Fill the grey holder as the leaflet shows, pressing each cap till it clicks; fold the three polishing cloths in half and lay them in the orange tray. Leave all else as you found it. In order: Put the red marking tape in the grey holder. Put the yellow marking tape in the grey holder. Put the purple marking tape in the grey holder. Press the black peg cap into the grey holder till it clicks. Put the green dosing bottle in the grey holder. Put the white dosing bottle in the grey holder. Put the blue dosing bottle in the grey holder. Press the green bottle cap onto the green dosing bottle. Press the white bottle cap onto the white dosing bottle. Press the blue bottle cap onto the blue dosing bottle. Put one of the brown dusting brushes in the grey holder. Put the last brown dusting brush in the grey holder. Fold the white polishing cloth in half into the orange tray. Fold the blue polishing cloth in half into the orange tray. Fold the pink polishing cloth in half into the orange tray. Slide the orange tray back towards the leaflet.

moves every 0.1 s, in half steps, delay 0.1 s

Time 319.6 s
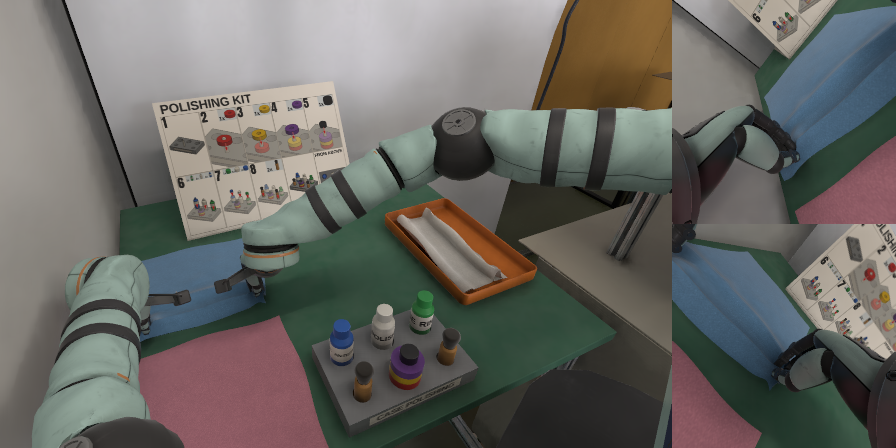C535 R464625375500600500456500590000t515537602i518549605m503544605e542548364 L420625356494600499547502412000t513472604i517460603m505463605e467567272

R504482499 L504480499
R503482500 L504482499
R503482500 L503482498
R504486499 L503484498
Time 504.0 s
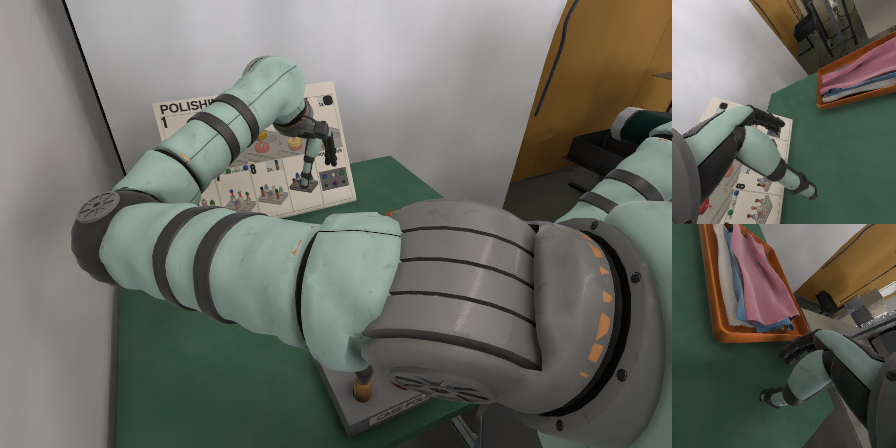C535 R578625365500600499547501588050t513508604i517570605m504571605e622532355 L493581406501600500454500411081t512511603i518412605m503411606e451554322

hold
R499496498
hold
hold
hold
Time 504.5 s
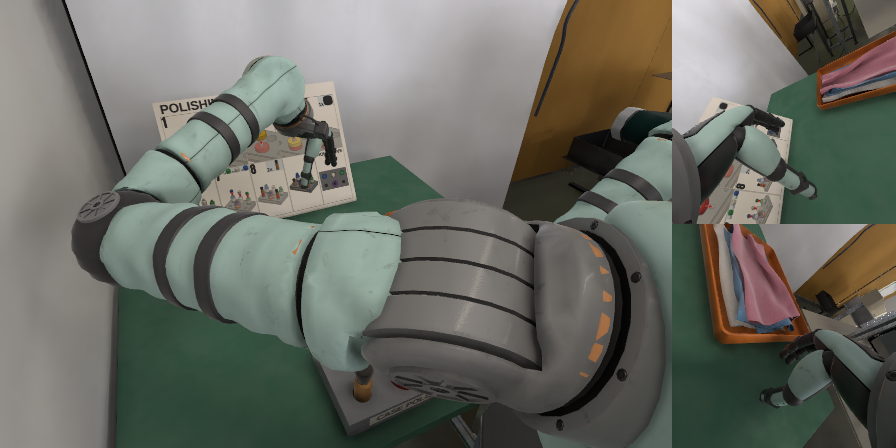C535 R578624365500600499547501588050t513508604i517570605m504571605e622532355 L493581406500600500454500411081t512511603i518412605m503411606e451554322

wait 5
R499498508
R494498519
R489496522
R489496522
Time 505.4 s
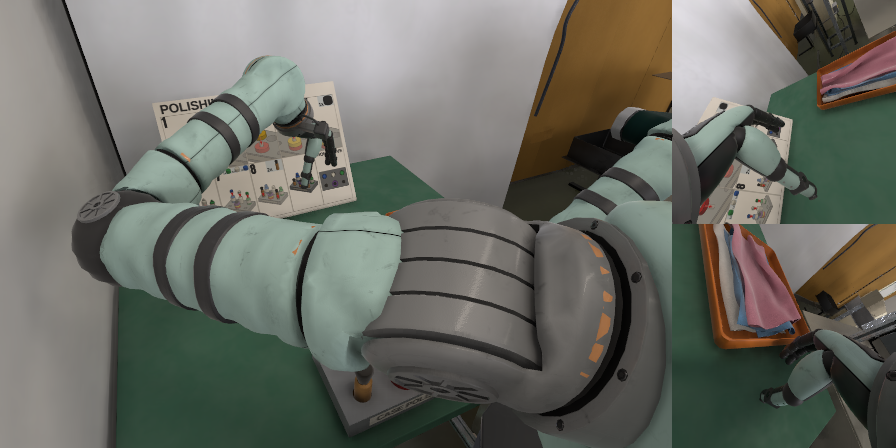C535 R576624369500600499547501588050t513508604i517570605m504571605e621533355 L493581406500600500454500411081t512511603i518412605m503411606e451554322

R490498524
R490498527
R490498527i502502500
R490498527
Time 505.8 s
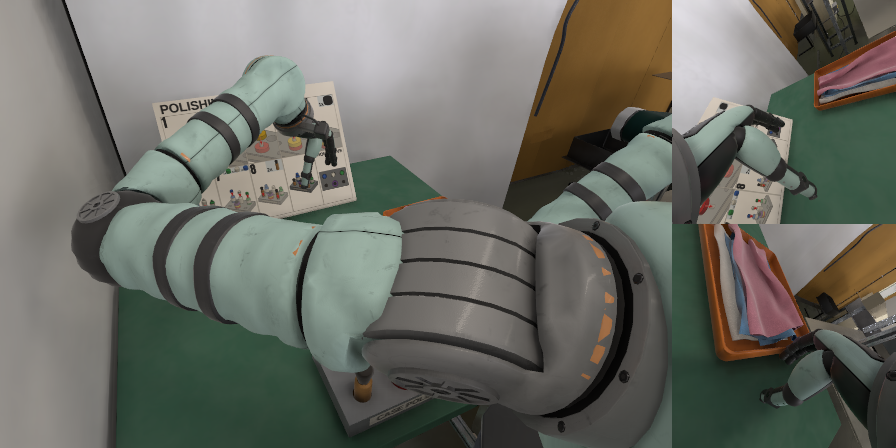C535 R574624373500600499548500588049t513508604i517569605m504571605e620534355 L493580406500600500454500411081t512511603i518412605m503411606e451554322

R488498528i502503500
R487498526
R488500525i502504500
R488498525e497516500
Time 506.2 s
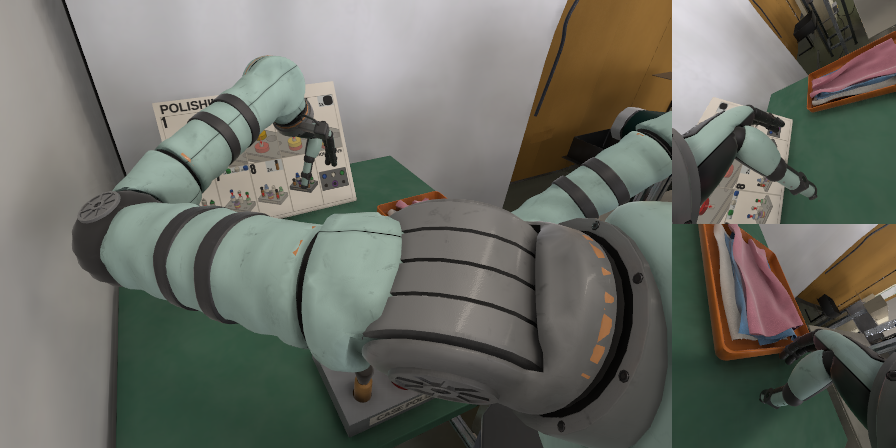C535 R571624380500600499548500588050t513508604i517569605m504571605e619535355 L493581406500600500454500411081t512511603i518412605m503411606e451554322

R490498527
R490498527
R491498526i501503501
R490500524
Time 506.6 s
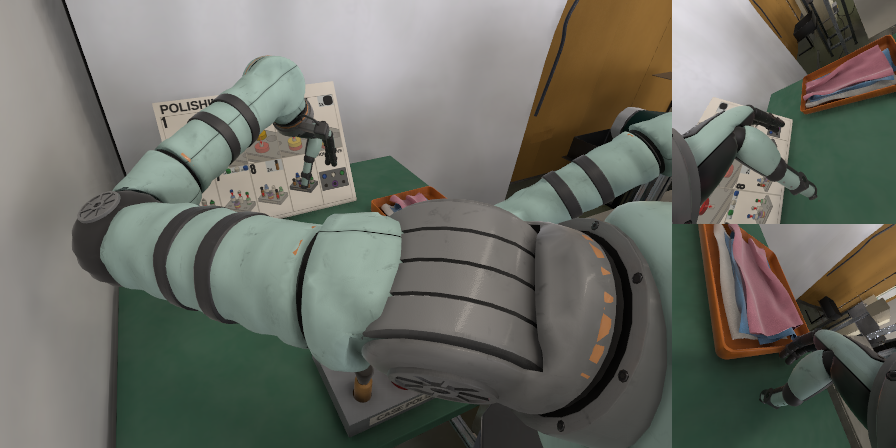C535 R568624386500600499548501588050t513508604i518570605m504571605e617538354 L493581406500600500454500411081t512511603i518412605m503411606e451554322

R488500525
R490498527
R490498527i500501499
R488498525
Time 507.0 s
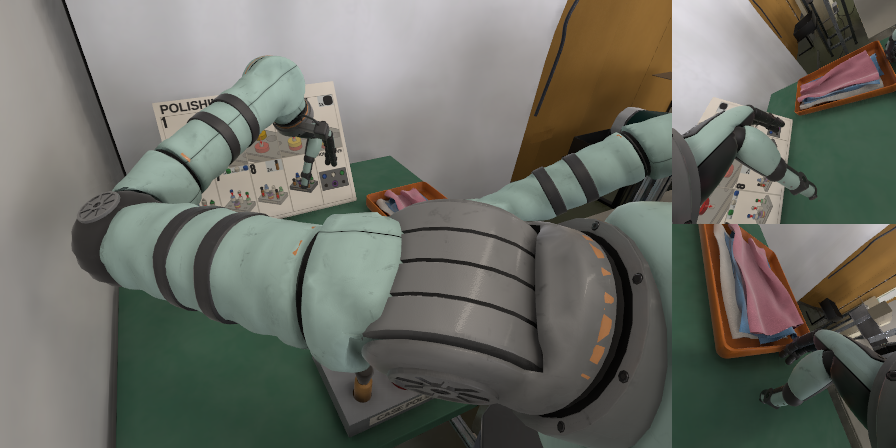C535 R565624392500600499548501588051t513508604i518571606m504571605e615540354 L493581406500600500454500411081t512511603i518412605m503411606e451554322

R488498525
R488498525i501502500
R489498522
R492498520
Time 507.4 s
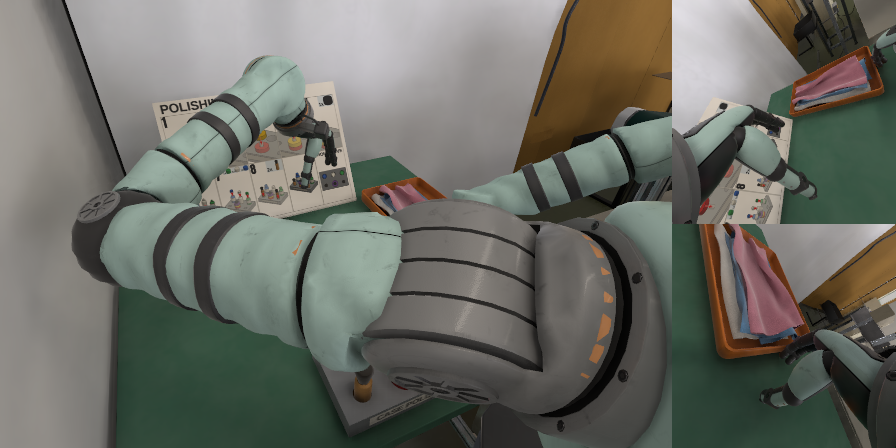C535 R563624398500600499548501588050t513508604i517571605m504571605e612543352 L493581406500600500454500411081t512511603i518412605m503411606e451554322

R496498512
hold
hold
hold
hold
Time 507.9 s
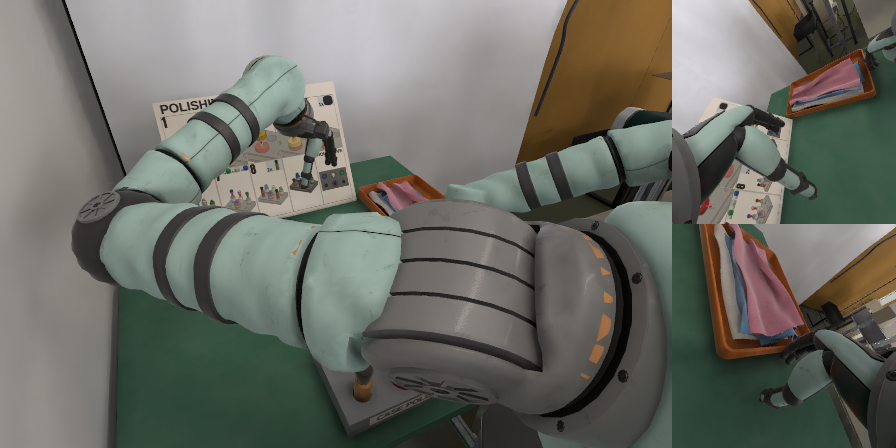C535 R562624400500600500547500588050t513508604i518570605m504571605e611544352 L493581406500600500454500411081t512511603i518412605m503411606e451554322

hold
hold
hold
hold
Ri502502499
hold
Ri502503500
hold
hold
hold
hold
hold
hold
hold
hold
hold
hold
hold
Ri501503500
hold
hold
hold
Ri501502500
hold
hold
hold
hold
hold
hold
hold
hold
hold
hold
hold
hold
hold
hold
hold
Ri500502500
hold
hold
Ri501502500
R503498498
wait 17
Ri500501499
hold
hold
Ri500502500
hold
Ri500502501
hold
hold
R500498500
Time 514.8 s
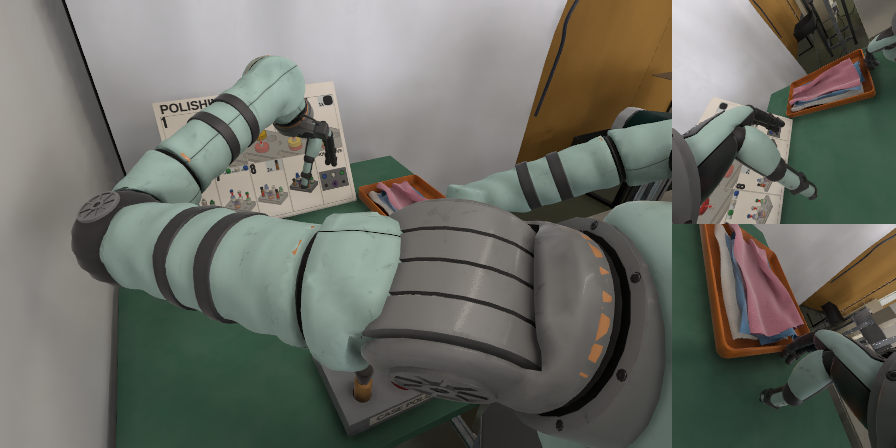C535 R562624400500600500547500588051t513508604i517571606m504571605e611543352 L493581406500600500454500411081t512511603i518412605m503411606e451554322

R498498501
R500498503e499516498
R500498503e502518499
R498498504i502502500e500516497
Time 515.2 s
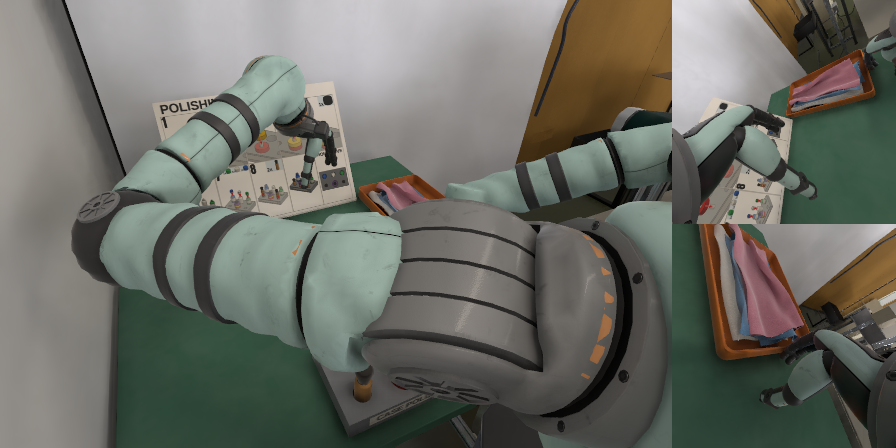C535 R562624401500600500548500588050t513508604i517570606m504571605e611545352 L493581406500600500454500411081t512511603i518412605m503411606e451554322

R499498506e499516498
R500500503e499514498
R500500503e499514498
Re500514497
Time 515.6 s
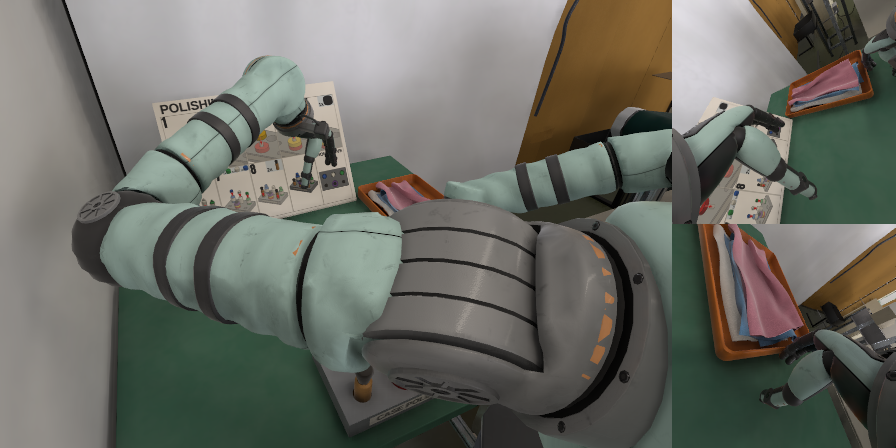C535 R561624401500600500548500588050t513508604i517569606m504571605e611547352 L493580406500600500454500411081t512511603i518412605m503411606e451554322

Ri503503499
Ri503504499
hold
hold
hold
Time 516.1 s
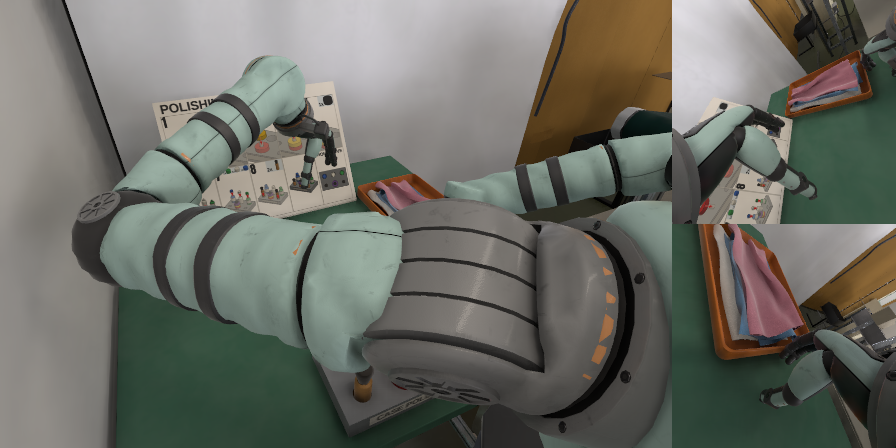C535 R561624401500600500548500588051t513508604i518571606m504571605e612548352 L493581406500600500454500411081t512511603i518412605m503411606e451554322

Ri502504500
hold
Ri502505500
Ri501505501
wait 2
R503496498t500495500i502509499m500505500
R504492495t500490500i502516498m500511500
R505486489t500486500i501518498m500514500
R507478483i501514498
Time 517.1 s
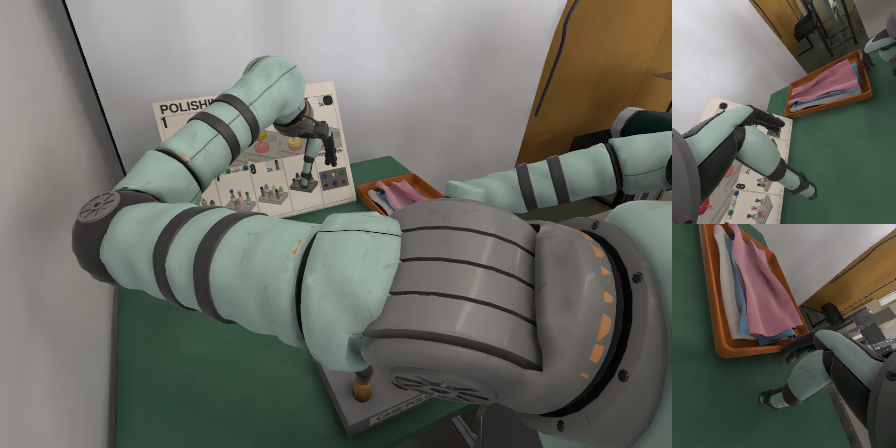C535 R562623401500600499548501588071t513499605i519584605m504580605e613546352 L493581406500600500454500411081t512511603i518412605m503411606e451554322

R511470478i501511496
R513464474i499501500
R515458470500500500500i498495502
R517454469i499494502
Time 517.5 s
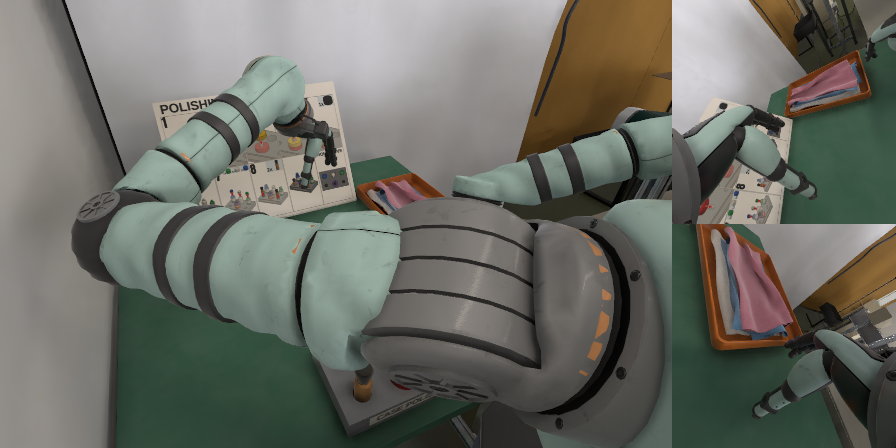C535 R564617396500600500547500588081t513493604i519591603m504585605e618539354 L493581406500600500454500411081t512511603i518412605m503411606e451554322

R515450470
R514446468i500498501
R516446467e521462502
R517448469e523466501
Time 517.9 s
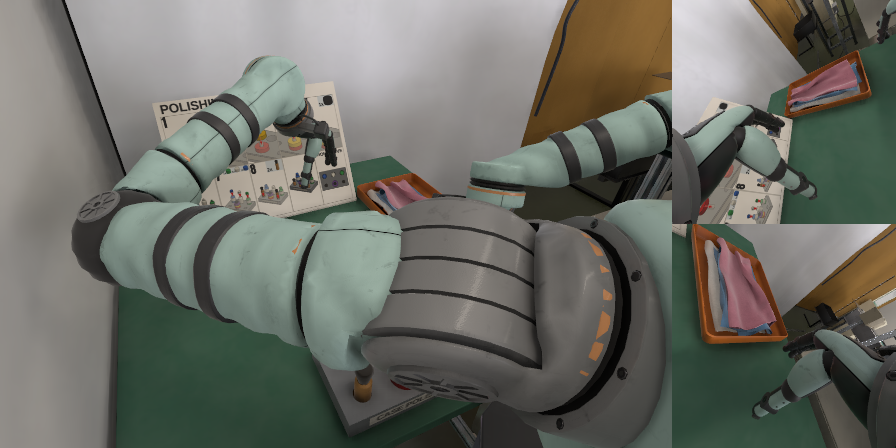C535 R567607390499600500547500588080t513493604i518586605m504585605e623529355 L493581406500600500454500411081t512511603i518412605m503411606e451554322

R517448469
R517448469
R515450470
R512454472
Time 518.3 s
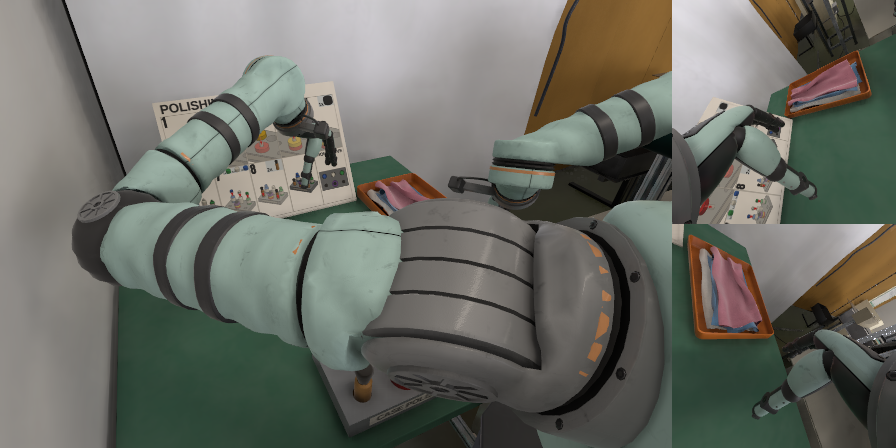C535 R571595383499600500547500588080t513493604i518585606m504585605e628520354 L493581406500600500454500411081t512511603i518412605m503411606e451554322

R512458475
R512462479
R512468482
R510472483
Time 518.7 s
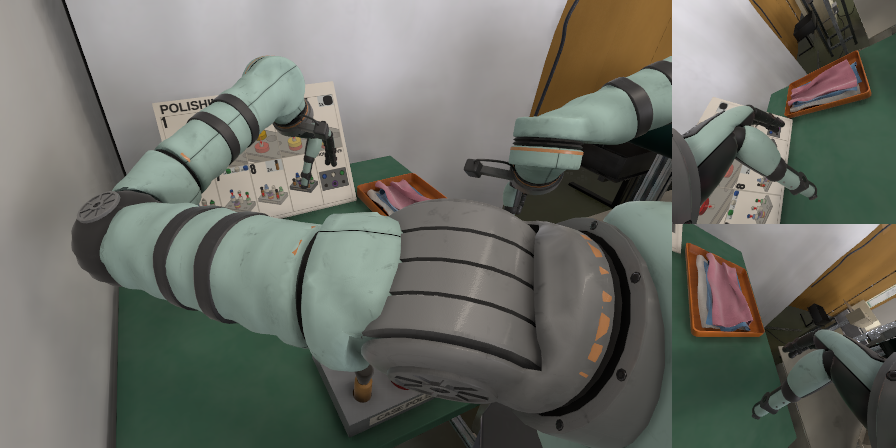C535 R573587378500600500547500588080t513493604i518585606m504585605e630513353 L493581406500600500454500411081t512511603i518412605m503411606e451554322

R507478485
R506482488
R504486492
R504490495
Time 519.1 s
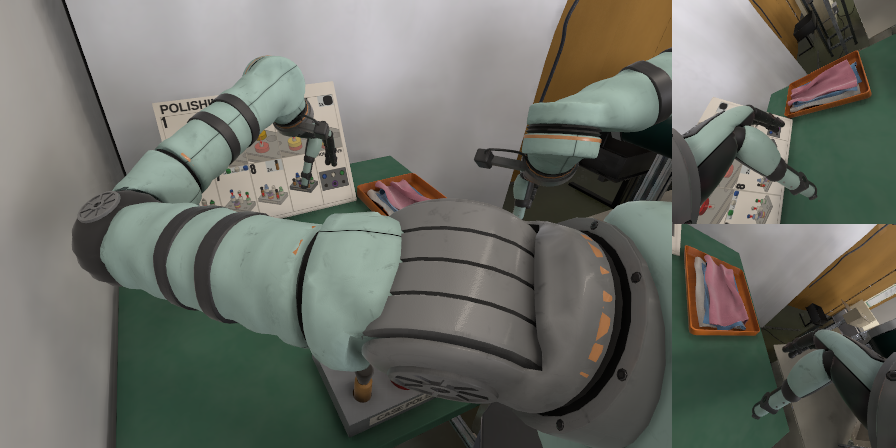C535 R574584376500600500547500588080t513493604i518585606m504585605e632510352 L493581406500600500454500411081t512511603i518412605m503411606e451554322

hold
hold
hold
hold
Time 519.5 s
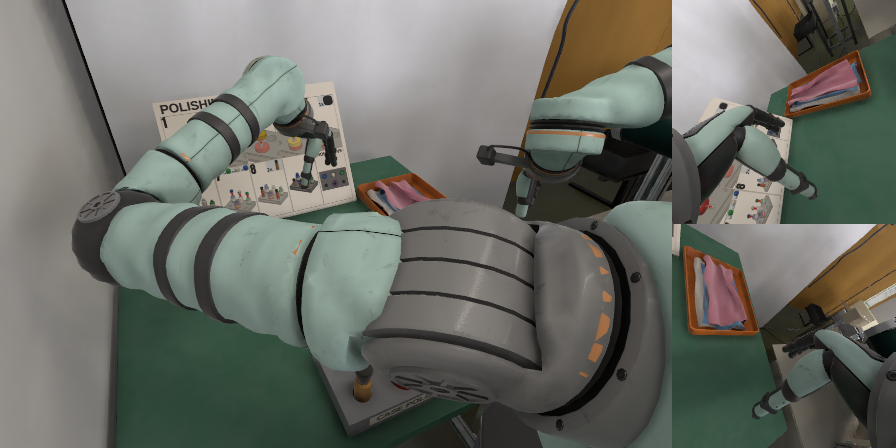C535 R574583376500600500547500588080t513493604i518585606m504585605e632510352 L493581406500600500454500411081t512511603i518412605m503411606e451554322

hold
hold
hold
hold
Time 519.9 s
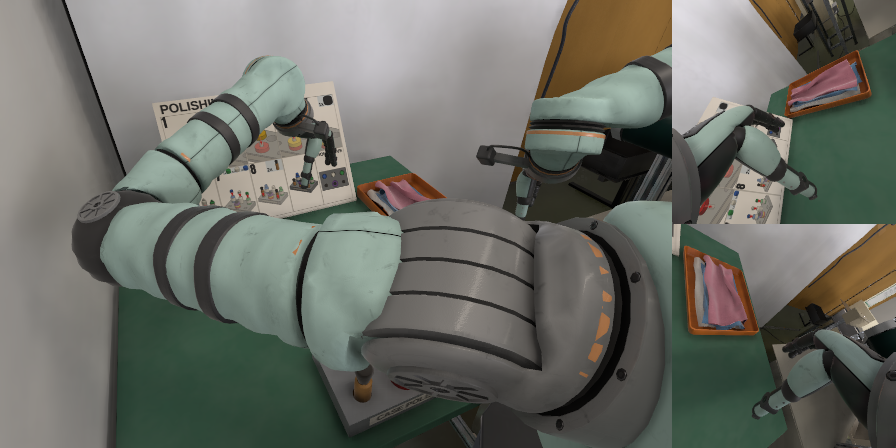C535 R574583376500600500547500588080t513493604i518585606m504585605e632510352 L493581406500600500454500411081t512511603i518412605m503411606e451554322

hold
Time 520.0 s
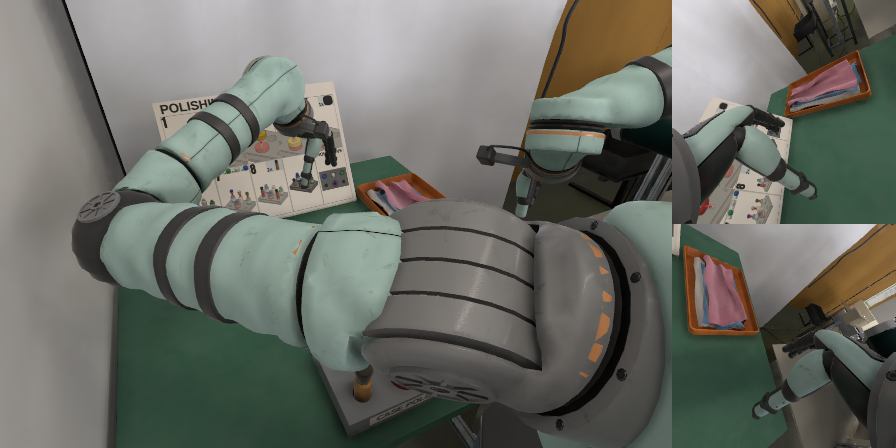C535 R574583376500600500547500588080t513493604i518585606m504585605e632510352 L493581406500600500454500411081t512511603i518412605m503411606e451554322

hold
hold
hold
hold
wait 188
done
